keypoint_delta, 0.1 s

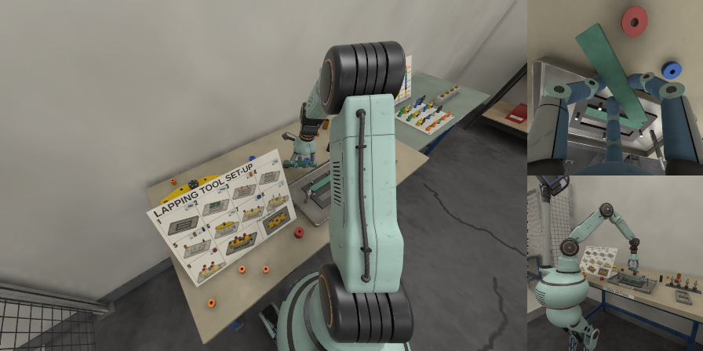R 164 613 584, -1 100 1, 87 0 49, 28, tips 0 -21 145, 22 14 147, -17 7 144. Base. Camera 694, 0 77 64, 100 0 0

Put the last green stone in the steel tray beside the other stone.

R531499477518500501486500494t500504499i487491494m506500498
